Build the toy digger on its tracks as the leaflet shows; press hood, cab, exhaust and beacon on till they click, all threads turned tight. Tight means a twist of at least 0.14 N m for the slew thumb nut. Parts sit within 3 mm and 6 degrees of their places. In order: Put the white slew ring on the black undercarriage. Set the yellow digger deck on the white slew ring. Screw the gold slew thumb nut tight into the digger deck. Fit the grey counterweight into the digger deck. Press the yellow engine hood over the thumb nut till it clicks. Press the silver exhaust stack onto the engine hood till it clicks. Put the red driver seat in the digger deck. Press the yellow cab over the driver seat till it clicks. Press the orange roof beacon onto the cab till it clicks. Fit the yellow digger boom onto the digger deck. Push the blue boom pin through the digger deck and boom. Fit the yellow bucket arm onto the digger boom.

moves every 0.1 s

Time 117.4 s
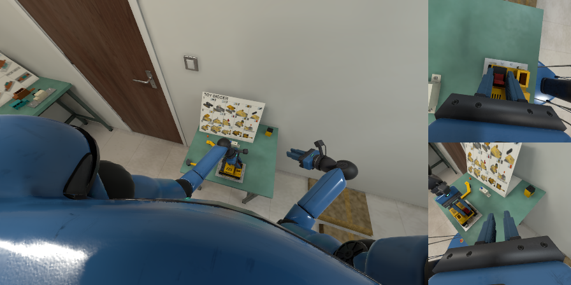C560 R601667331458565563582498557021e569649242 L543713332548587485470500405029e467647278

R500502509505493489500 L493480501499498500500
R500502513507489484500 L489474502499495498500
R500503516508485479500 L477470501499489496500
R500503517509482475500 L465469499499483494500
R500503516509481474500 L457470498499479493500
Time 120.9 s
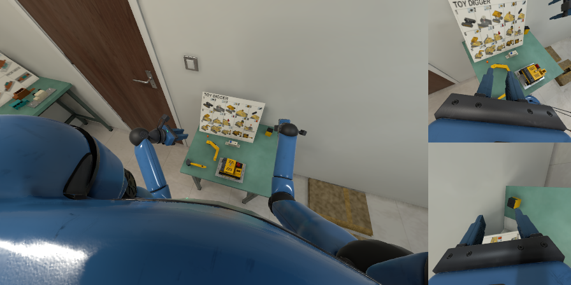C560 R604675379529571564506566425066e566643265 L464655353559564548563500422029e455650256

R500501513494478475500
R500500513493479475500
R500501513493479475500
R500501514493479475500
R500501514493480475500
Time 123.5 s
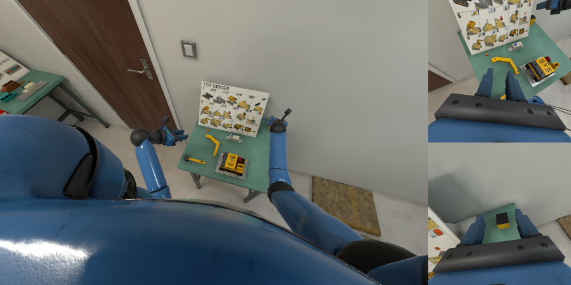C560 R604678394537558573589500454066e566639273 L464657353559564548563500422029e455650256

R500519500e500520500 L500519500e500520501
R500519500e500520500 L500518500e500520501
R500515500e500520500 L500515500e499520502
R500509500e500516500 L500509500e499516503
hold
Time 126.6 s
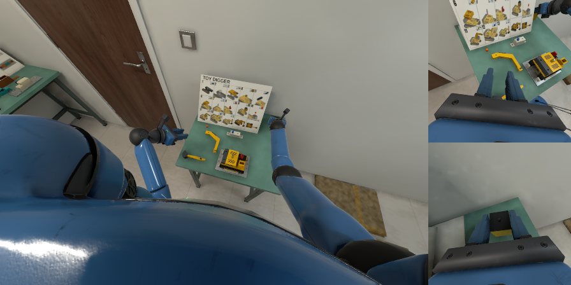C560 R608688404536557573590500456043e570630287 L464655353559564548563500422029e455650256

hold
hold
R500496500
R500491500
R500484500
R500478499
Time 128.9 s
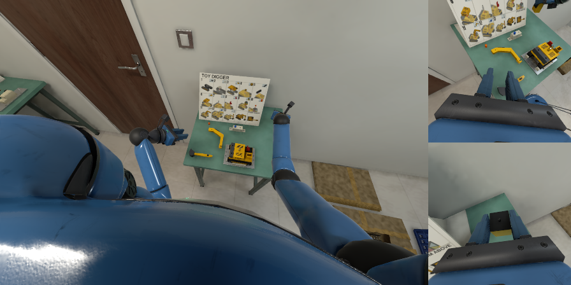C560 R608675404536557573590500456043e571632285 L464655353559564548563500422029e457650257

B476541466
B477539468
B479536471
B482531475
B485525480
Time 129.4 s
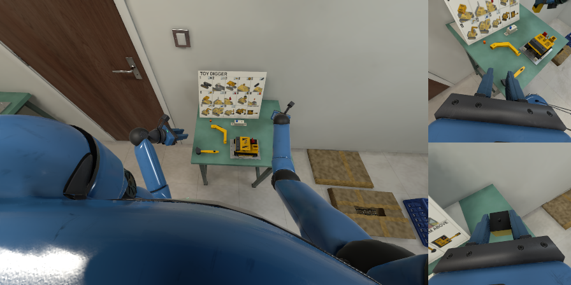C560 R609675404536557573590500456043e571633285 L465655353560564548563500422029e457650257

B489518485
B494510491
hold
hold
hold
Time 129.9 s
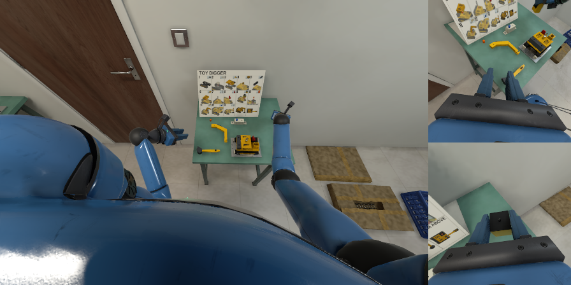C560 R608675404536558573590500456043e569632283 L464655353559564548563500422029e455650256

hold
hold
hold
hold
hold
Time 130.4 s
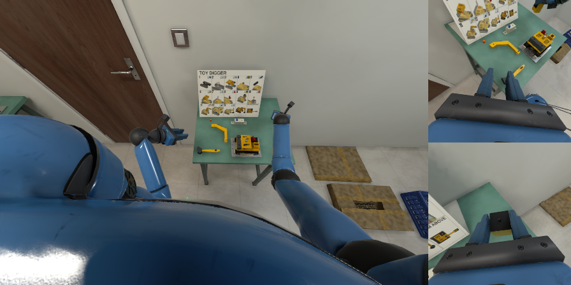C560 R608675404536557573590500456043e570632284 L464655353560564548563500422029e455650257

hold
R497499497500502500500
R492496493500504500500
R485493486500508500500
R479490480500514500500
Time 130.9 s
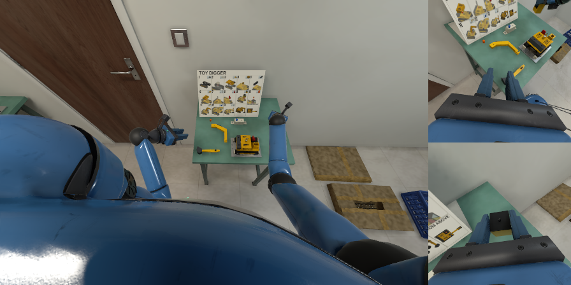C560 R603673399543558569585500447043e566635281 L464655353559564548563500422029e455650256

R473488474500521500500
R470485469500526500500
R468484467500530499500
R468485466499532499500
R467484465499532500500
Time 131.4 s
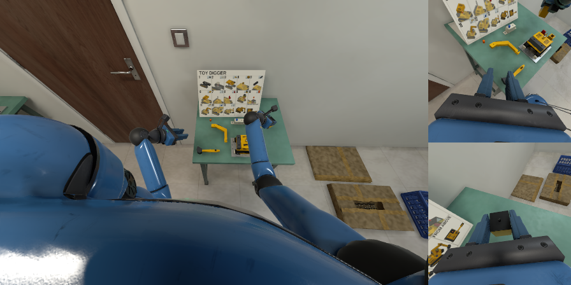C560 R586665382572557539547500412043e554636279 L464655353559564548563500422029e455650256

R466484465500531500500
R466485466500529500500
R467487468499526500500
R471490472499521500500
R476495477499515500500
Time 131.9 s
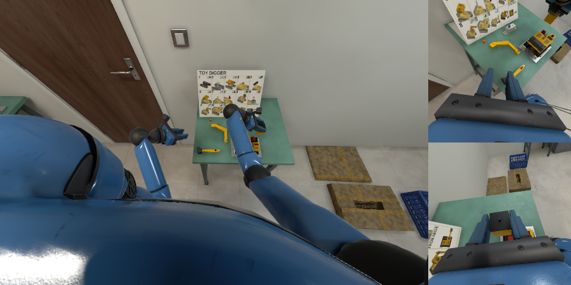C560 R569658365582557502503500400043e543630286 L464655353559564548563500422029e455650256

R484504485499509501500
R491512493500504501500
R496513497500501500500
R499510499
R500506500
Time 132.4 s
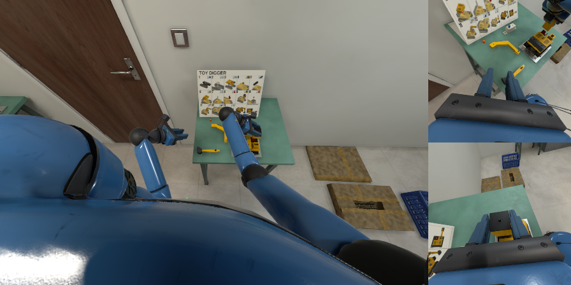C560 R565664362582557497497500400043e540629287 L464655353559564548563500422029e455650256

R501503500
hold
R500500500
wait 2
R500502499
R499505497
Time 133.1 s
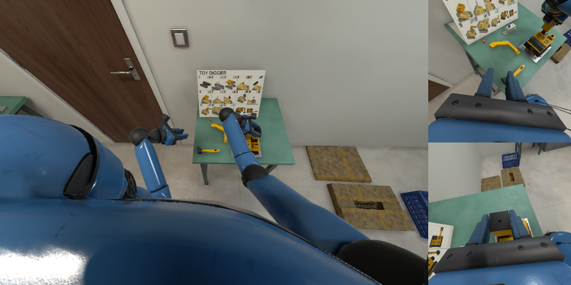C560 R565665362582557498497500400043e541629287 L464655353559564548563500422029e455650256

R499510497
R500514499
R500514500
R500512500
R500509500
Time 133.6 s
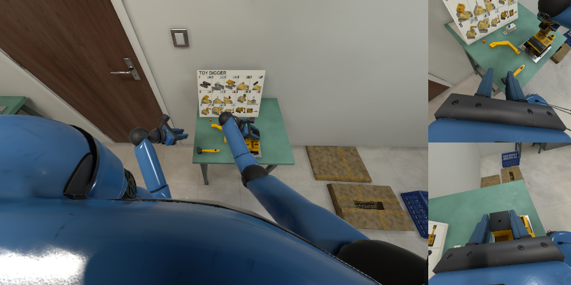C560 R565672361582557497497500400043e540629287 L464655353559564548563500422029e455650256

R500505500
hold
hold
R500500499
hold
R500500500
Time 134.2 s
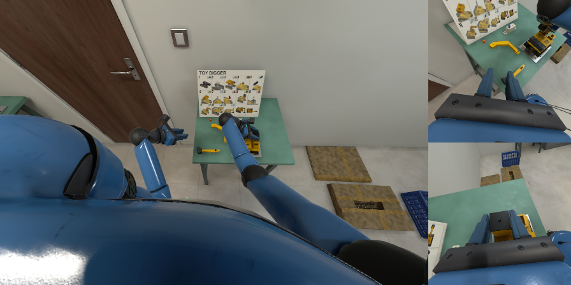C560 R565673361582557498497500400043e540629287 L464655353559564548563500422029e455650256

R500499500500501500500
hold
R500500500
hold
R501499501499500501500
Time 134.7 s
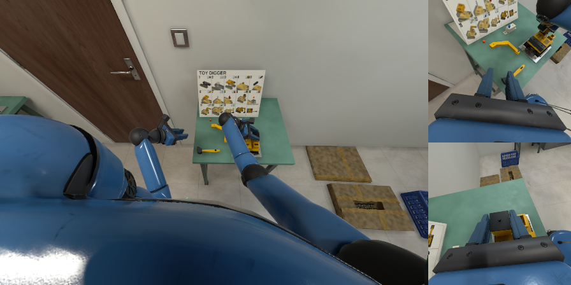C560 R565673361582557497496500400043e540628287 L464655353559564548563500422029e455650256

R503499503496500505500
R505499504493500508500
R504500503494500506500
R502502501
R499502500
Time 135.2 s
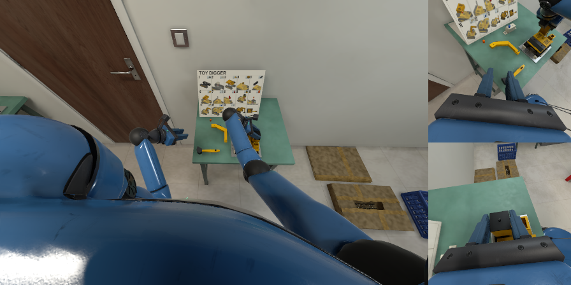C560 R567673363577564492496491400043e542626291 L464655353559564548563500422029e455650256

R498500499
R498499498
R499500498501500499500
R499501498502500498500
R498501498503500497500
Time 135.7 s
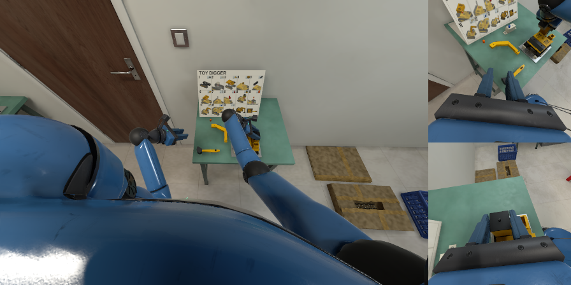C560 R566673362578563493497493400043e541627290 L464655353559564548563500422029e455650256

R497501498505500495500
R497501498506500495500
R498501498
R500501500501500499500
hold
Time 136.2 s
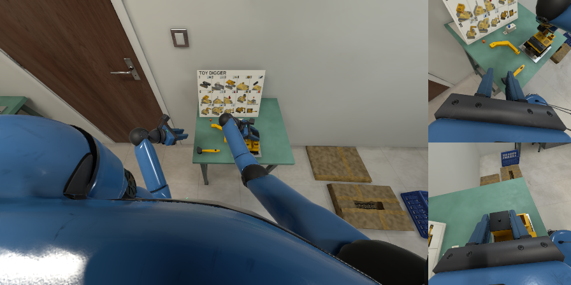C560 R565674361582558497496500400043e540628287 L464655353559564548563500422029e455650256

hold
hold
R500500500
R500502500
R501504500
R501506500
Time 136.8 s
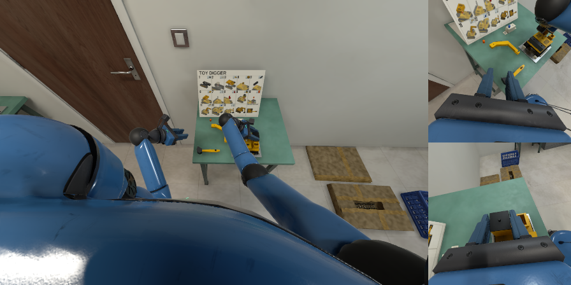C560 R566675362582557497496500400043e540628288 L464655353559564548563500422029e455650257

R501508500
R502511500
R503512500
R501501502
R502501501
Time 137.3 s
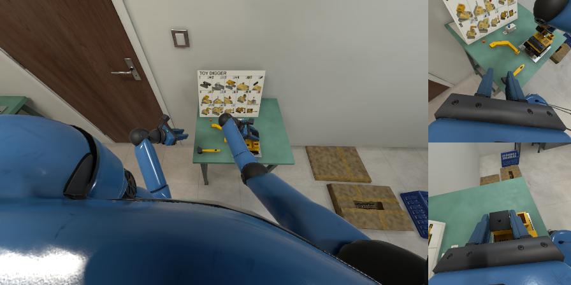C560 R565675362582557497496500400043e540627289 L464655353560564548563500422029e456650257

hold
hold
hold
hold
R502502499500500500510
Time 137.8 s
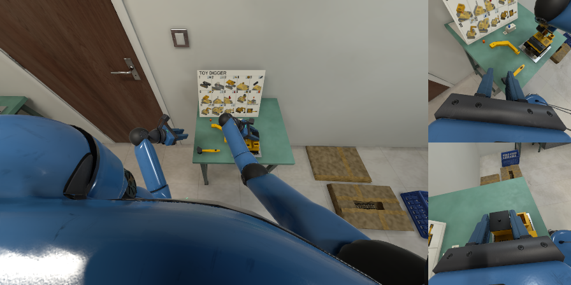C560 R565675362582558497496500400043e540628288 L464655353560564548563500422029e455650257

R502502499500500500509
hold
hold
hold
hold
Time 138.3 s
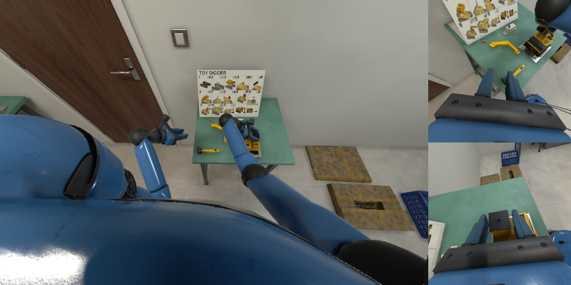C560 R566675361582558497497500400052e540628287 L464655353559564548563500422029e455650256

hold
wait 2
R500498500
R500497500
R500494499
R500491499
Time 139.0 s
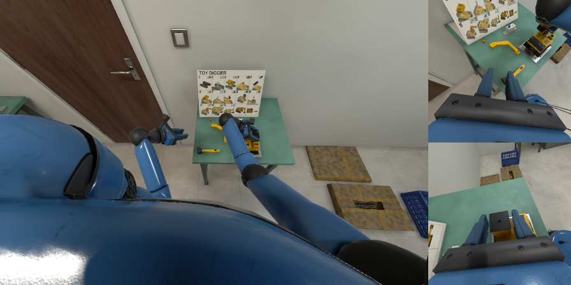C560 R566674361582558497496500400052e540629287 L464655353559564548563500422029e455650256

R500489500
R500488500500499501500
R501490500498496506500
R502493501497492511461
R502497502496488518500
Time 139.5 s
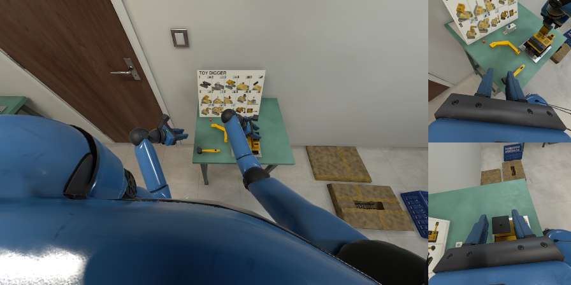C560 R566668362576565501503498400052e543631284 L464655353560564548563500422029e455650256

R502501502494485523500
R502502502494483525500
R501502502495484524500
R501503501495486521500
R500503501496487519500
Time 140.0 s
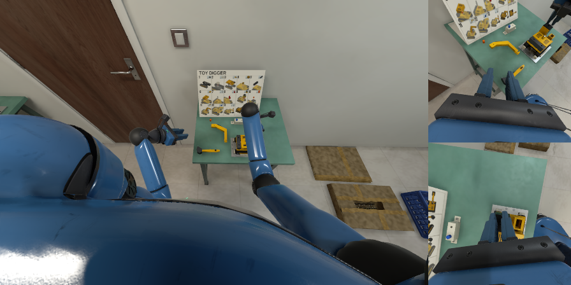C560 R567669363539591510534496406013e552636280 L464655353559564548563500422029e455650257

R500502501497490515500
R500501500497493511500
R500501500498495508500
R500501500499497505500
hold
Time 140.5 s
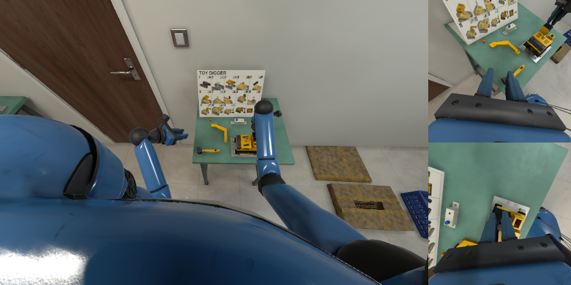C560 R567670363519598510547500412013e557635281 L464655353559564548563500422029e455650256

hold
hold
R500501499
R500503499
R500505500
R500505500
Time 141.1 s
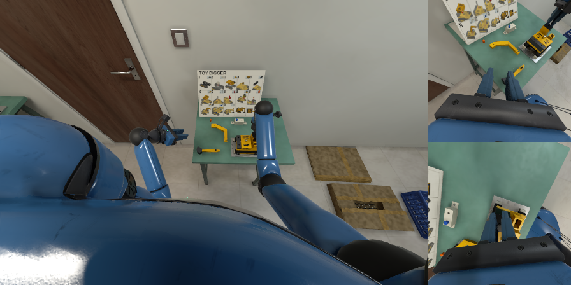C560 R567671363519598510547500411013e557636280 L464655353559564548563500422029e455650256

R500506500
R500508500
R500510500
R501512500
R501514500
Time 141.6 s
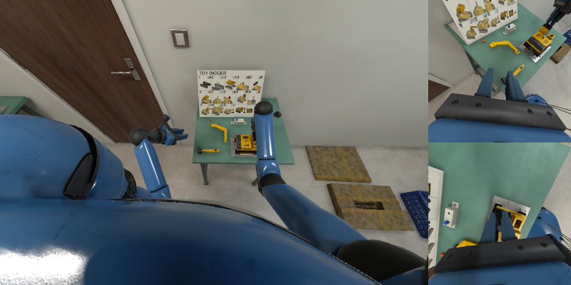C560 R567672364519598511546501411013e557636281 L464655354560564549563500422029e456650257

R501516500
R501518500
R501521500
R501522501
R501502502
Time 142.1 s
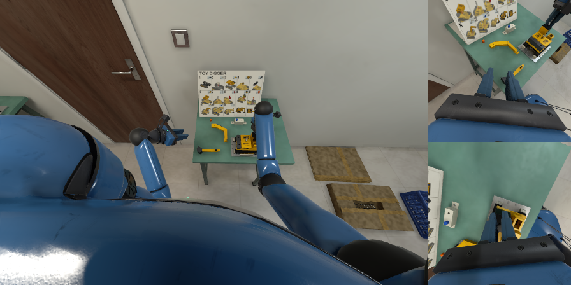C560 R567672365519598511546501411013e557636282 L464655354560564549563500422029e456650258

hold
hold
hold
hold
hold
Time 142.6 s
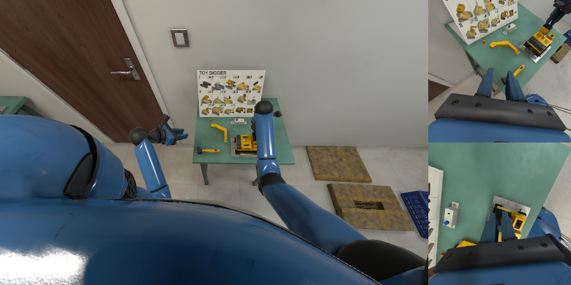C560 R567671364518598510547500412013e557635281 L464655353560564548563500422029e455650257

R500500499
R500498498
R500496499
R500495500
R500496499
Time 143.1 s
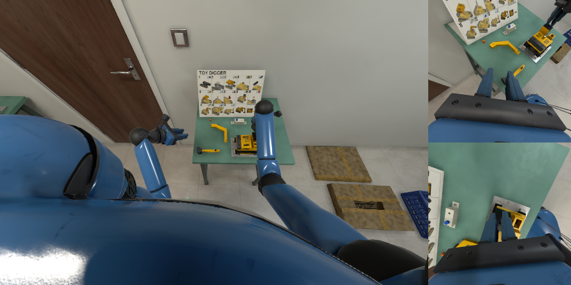C560 R567670363519598510547500412013e557635281 L464655353559564548563500422029e455650256

hold
R500499500
hold
hold
hold
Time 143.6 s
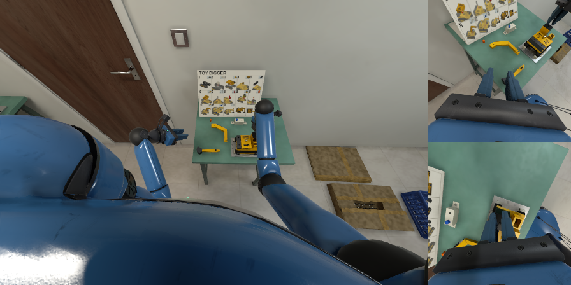C560 R567670363519598510547500411013e557635281 L464655353559564548563500422029e455650256

R497495500 L502502504
R493489500 L505504509500499500500
R490481500501500499500 L510506517501497499500
R493476499502500498500 L514508525501495499505
R514481491504501495500 L519511534501493499500
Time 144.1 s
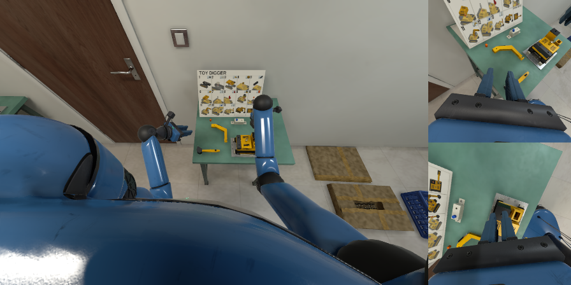C560 R564661362521597512547501411013e555635282 L470659362557563552567500426029e454650259

R537490482506501491500 L523514541501491499500
R547495471507502488500 L525515545502490498500
R547497463508503486500 L526515545503489498500
R542497457509502484500 L524515544503489499500
R537496453508502483500 L522514542502490499500
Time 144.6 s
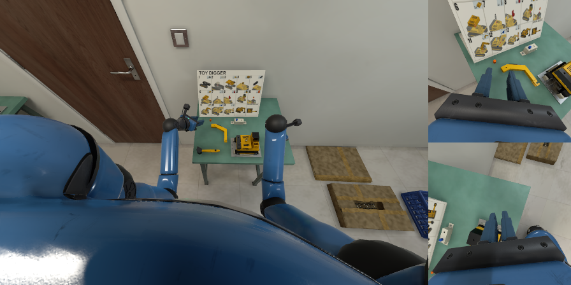C560 R588658343545586525544504410013e558645262 L483667387548560564580500440034e453650270

R533495451507502483500 L520512537502492498500
R530495451506502483500 L518511532502493499500
R525496454505502485500 L514509526501495500500
R520497459503501488500 L511506520501497500500
R515498467502501491500 L507504513501498499500
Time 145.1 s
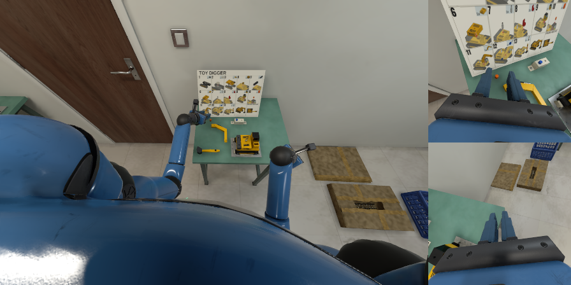C560 R602656319566568531542500409013e557650231 L491672402543558570585500447034e456648282

R511498475501501494500 L504502507500498499500
R507499483501501496500 L501501504500499500500
R504500489
R502500495
hold
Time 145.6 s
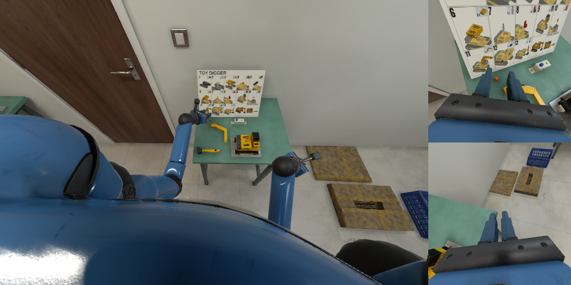C560 R605655312570565531541500409013e556650221 L492673403542557570586500448034e457647283

hold
hold
R499505500e500505500 L500505499e500505499
R500513500e500513500 L500513499e500513499
R500520500e500519500 L500520500e500519500
R500521500e500521500 L500521501e500521500
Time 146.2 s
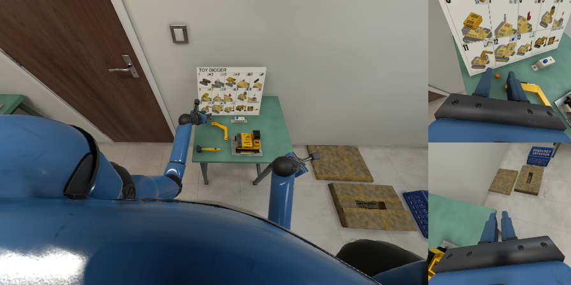C560 R605656312570565531541500409013e556648221 L492674403542557570586500448034e457646283

R500519500e500521501 L500519500e500521500
R500513500e500516501 L500512500e500515500
hold
L500500500
hold
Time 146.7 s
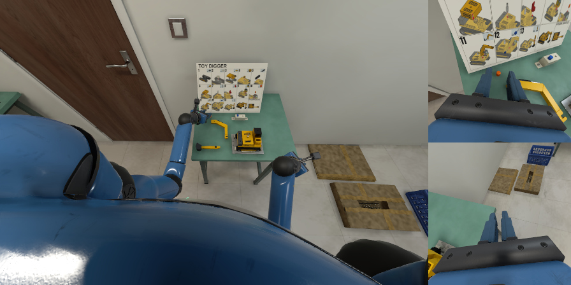C560 R605655312570565531541500409013e556650221 L492673403542557570586500448034e457647283

hold
hold
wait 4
L502504503
L505509507
L508516511
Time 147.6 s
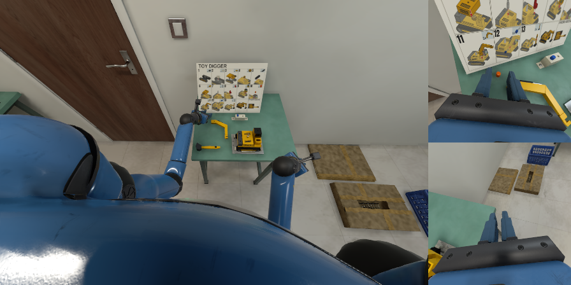C560 R605656312570565531541500409013e557650221 L494676405542557570586500448034e457647285

L509520514
L509518513
L507514510
L504510507
L502506505
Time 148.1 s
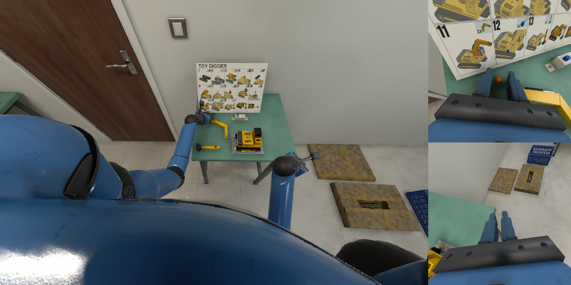C560 R605656312570565531541500409013e556650221 L497684411542557570586500448034e459645291

hold
hold
L500500499500500500466
hold
hold
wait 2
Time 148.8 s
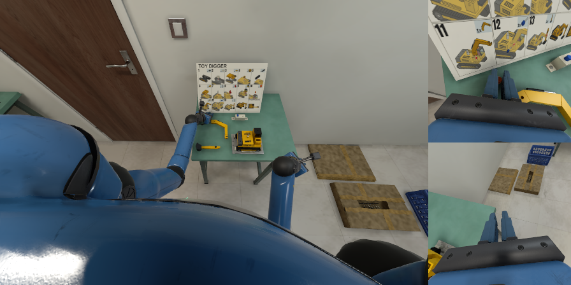C560 R605656312570565531541500409013e556650221 L497685411542557570586500448012e459644292

hold
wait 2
L501494500
L502487499
L509478494500503500500
L519472487500507500500
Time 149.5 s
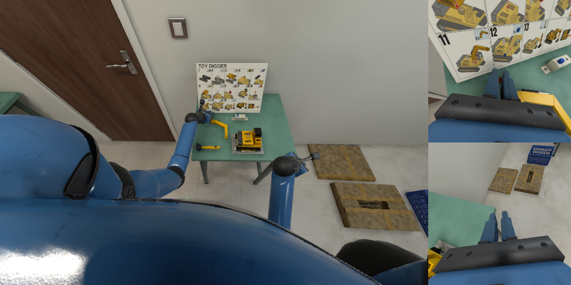C560 R605656312570565531541500409013e557650221 L499679410544557569585500447012e459645291

L532473478500511500500
L543476470500514500500
L548478466500516500500
L549479465500518499500
L548478466500519499500
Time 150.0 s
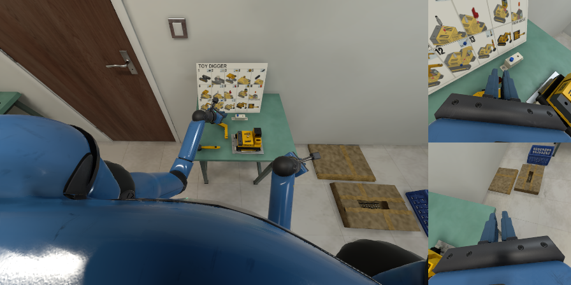C560 R605656312570565531541500409013e556650221 L522666394560557556568500427012e462646287

L548478466500520500500
L549478465500520500500
L548478465500519499500
L547478465500518499500
L545479467499516500500
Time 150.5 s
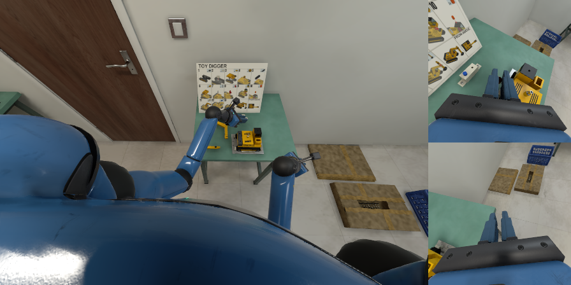C560 R605656312570565531541500409013e556650221 L548654375576557531538500407012e468644289

L540482470499513500500
L533487475500510500500
L524498482500506500500
L515508490500503499500
L507513495
